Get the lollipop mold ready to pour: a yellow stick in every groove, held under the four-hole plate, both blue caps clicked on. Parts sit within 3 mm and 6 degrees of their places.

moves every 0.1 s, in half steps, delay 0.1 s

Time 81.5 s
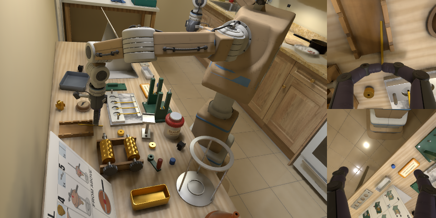C537 R551606529500600500447500415126t500426646i500574647e581519572 L460660428500600500489500599000t500508630i500494630e495560399

L502512504t500507500i500492500
L502516501
L503518500
L503518500
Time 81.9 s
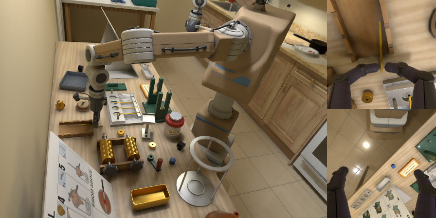C537 R551606529500600500447500415126t500426646i500574647e581519572 L459664428500600500489500599011t500514630i500487630e495562401

L503514500
L504510501
hold
L503498500
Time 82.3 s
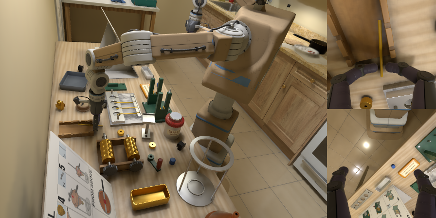C537 R551606529500600500447500415126t500426646i500574647e581519572 L459667428500600500489500599012t500515630i500486630e495563402

hold
Lt500495500i500505500
hold
Lt500495500
Lt500496500i500505500
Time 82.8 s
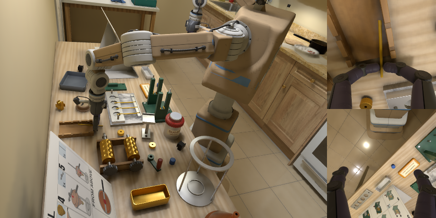C537 R551606529500600500447500415126t500426646i500574647e581519572 L459667428500600500489500599004t500511630i500490630e495563402

Li500505500
Lt500497500
L503492500t500501499i500501499
L504486498t500499498i500504497
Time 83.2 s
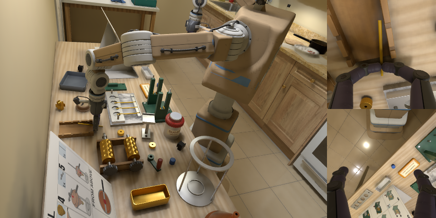C537 R551606529500600500447500415126t500426646i500574647e581519572 L459666428500600500489500599000t500508630i500493631e495563402

L504480498t500498498i500505497e500486500
L506476500t500497499
L504474501
L503474500
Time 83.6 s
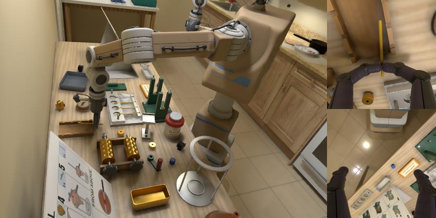C537 R551606529500600500447500415126t500426646i500574647e581519572 L459663428500600500489500599000t500509630i500493630e495561401

L503478500i500505497
hold
hold
L503496500t500497499
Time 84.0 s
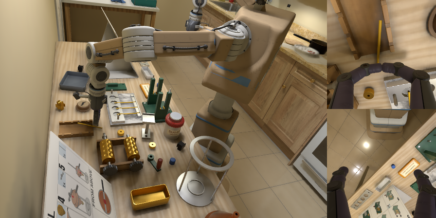C537 R551606529500600500447500415126t500426646i500574647e581519572 L459660428500600500489500599000t500508629i500495630e495559400

hold
Li500504498
hold
L503498500500498500500
L504500495500490500500t500501499i500500499
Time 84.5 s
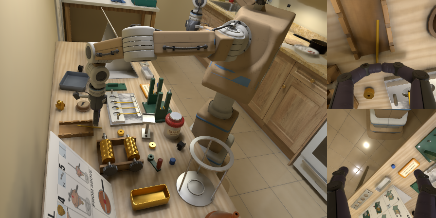C537 R551606529500600500447500415126t500426646i500574647e581519572 L459660427500600500489500599000t500507630i500494630e495559400

L505504491500482500500t500505500i500495500
L506508490500480500500t500508501i500491501
L507510492502484501500
L504512495
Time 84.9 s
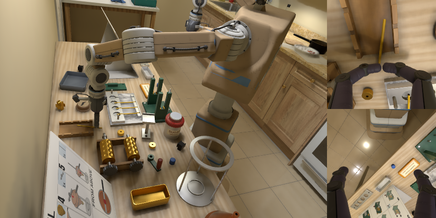C537 R551606529500600500447500415126t500426646i500574647e581519572 L460662426500600500478500597007t500513630i500489630e496561399

L504514498t500501500
L503516500
L503514503
L501508508
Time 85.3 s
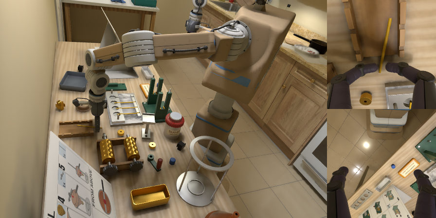C537 R551606529500600500447500415126t500426646i500574647e581519572 L460665425500600501476499597013t500515630i500485631e496562399

L498500514
L497496519499502502500
L496496520499504502500
L496496520500504500500
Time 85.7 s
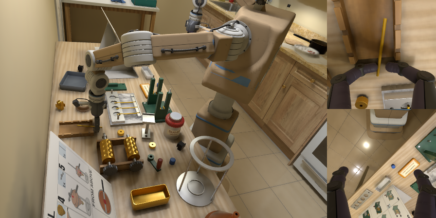C537 R551606529500600500447500415126t500426646i500574647e581519572 L459667428500600500477500597013t500515630i500485631e494563403

L497498519500504500500
L499502513
L502504504
hold
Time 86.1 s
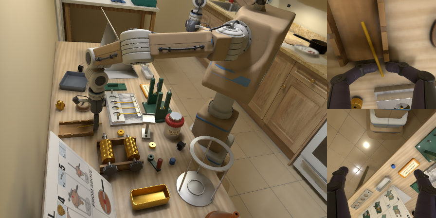C537 R551606529500600500447500415126t500426646i500574647e581519572 L458668431500600500479500598013t500515630i500485631e494564405

hold
L503498500500498500500
L503496500500486500500
L504494498500472500500t500501500
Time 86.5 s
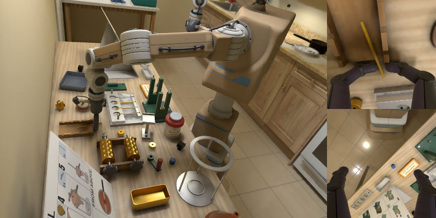C537 R551606529500600500447500415126t500426646i500574647e581519572 L458668431500600500477500597013t500515630i500485630e494564405

L504494495500464500500
L504494495500466500500
L504494498500478500500
hold
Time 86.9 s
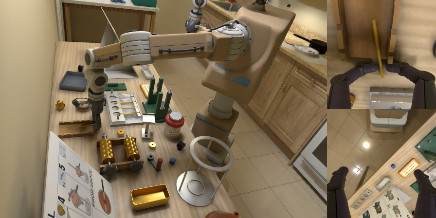C537 R551606529500600500447500415126t500426646i500574647e581519572 L458667430500600500458500591014t500516630i500485631e494565404

hold
hold
Lt500495500i500505500
hold
Lt500495500i500505500
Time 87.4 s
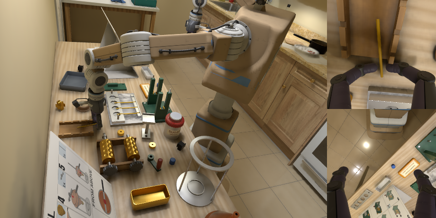C537 R551606529500600500447500415126t500426646i500574647e581519572 L458667430500600500454500589010t500514630i500487631e494565404

L503496500t500496500i500505500
Lt500497500i500505500
Lt500497500i500505500
Lt500500499i500502498
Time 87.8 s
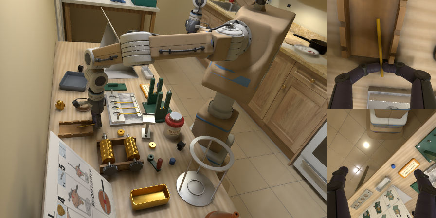C537 R551606529500600500447500415126t500426646i500574647e581519572 L458667430500600500454500589001t500509630i500492631e494565404

Lt500498498i500505496
hold
Lt500496498i500505497
hold
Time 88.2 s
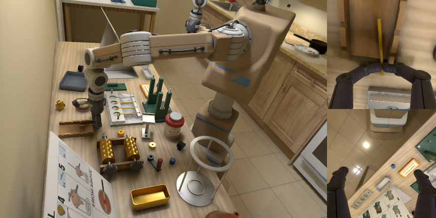C537 R551606529500600500447500415126t500426646i500574647e581519572 L458667430500600500454500589000t500509630i500493630e494565404

L503494500i500504498
L503492500
L504488501
L504486501
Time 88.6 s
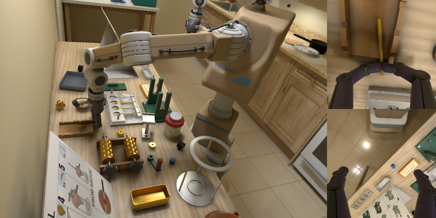C537 R551606529500600500447500415126t500426646i500574647e581519572 L458666430500600500454500589000t500508630i500493630e494564404

L503480500
L503478500
L504476501
L504478501
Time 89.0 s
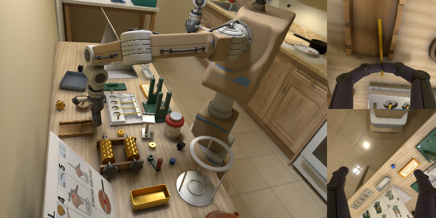C537 R551606529500600500447500415126t500426646i500574647e581519572 L458664430500600500454500589000t500508630i500493630e494563403

L502476501
L503482500
hold
L504494501
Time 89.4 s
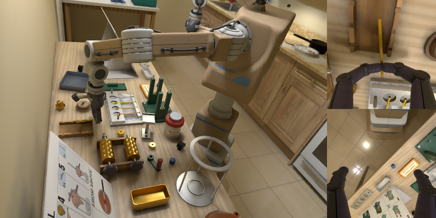C537 R551606529500600500447500415126t500426646i500574647e581519572 L458660430500600500454500589000t500508630i500493630e495561402

hold
hold
L505472504
L509448514500502500500
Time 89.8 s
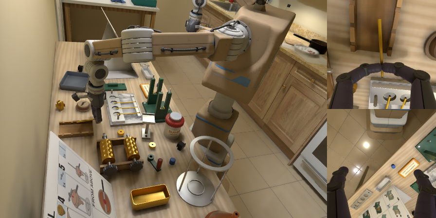C537 R551606529500600500447500415126t500426646i500574647e581519572 L458660430500600500454500589000t500508630i500493630e495561402

L526442541500506500500
L542452568500508500500
L552468587498508499500e486484541
L553486594498508499500e481492555
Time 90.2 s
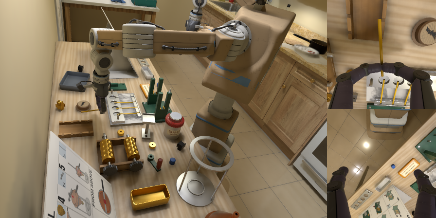C537 R551606529500600500447500415126t500426646i500574647e581519572 L463649440499600500458499591000t500508630i500493630e494555404

L555496595500508500500e483498559
L556498597500508500500e484500568
L555496593500508500500
L555498595501508498500
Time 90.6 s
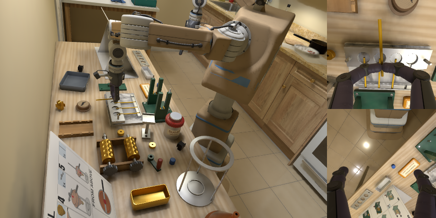C537 R551606529500600500447500415126t500426646i500574647e581519572 L474649460499600500463500593000t500508630i500493630e491555417

L555510593501508498500
L550522586500508500500
L536536563500506500500
L521542534500504500500
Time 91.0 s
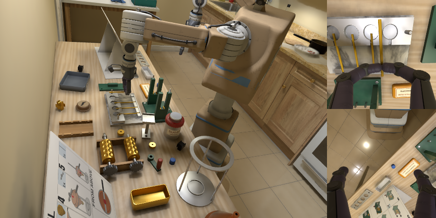C537 R551606529500600500447500415126t500426646i500574647e581519571 L483651476500600500468500595000t500508630i500493630e490557429

L511532512
hold
hold
hold
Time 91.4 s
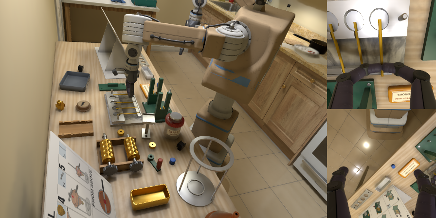C537 R551606529500600500447500415126t500426646i500574647e581519571 L486658481500600499470501595000t500508630i500493630e490562435

L503510500
L503522500t500498498i500503499
L503520500501500498500t500499500i500501500
L503510500t500501500i500499500
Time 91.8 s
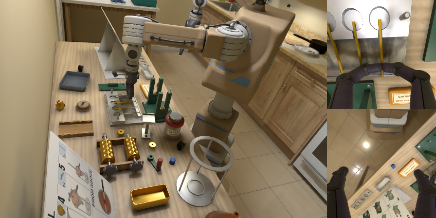C537 R551606529500600500447500415126t500426646i500574647e581519571 L486661481500600499470501595000t500508630i500493630e491564435

Lt500503500i500496500
Lt500506500i500495500
Lt500506500i500493500
hold
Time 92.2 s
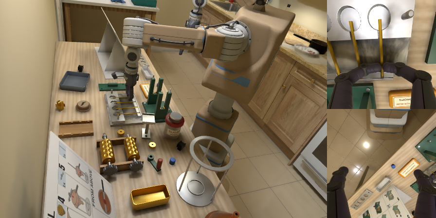C537 R551606529500600500447500415126t500426646i500574647e581519571 L486662481501600500470500595006t500513630i500490630e491564435

hold
L503476500
L504454501
L504428501
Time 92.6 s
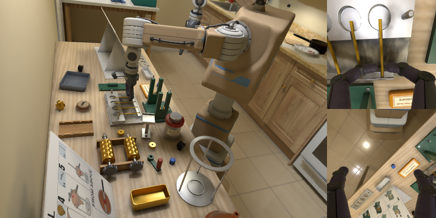C537 R551606529500600500447500415126t500426646i500574647e581519571 L486659481501600500470500595013t500515630i500486630e490562434

L504414501499500502500e500440497
L503404500e503422500
L503406500e507416501
L503408500e511420502
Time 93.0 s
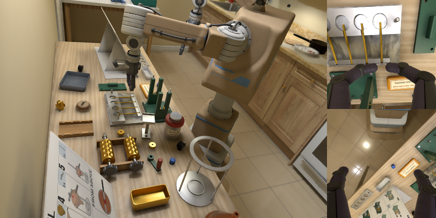C537 R551606529500600500447500415126t500426646i500574647e581519571 L486642481499600500470499595013t500515630i500485630e491548432

L504422501e513432503
L504452501e510458506
Le505484507
L503496500
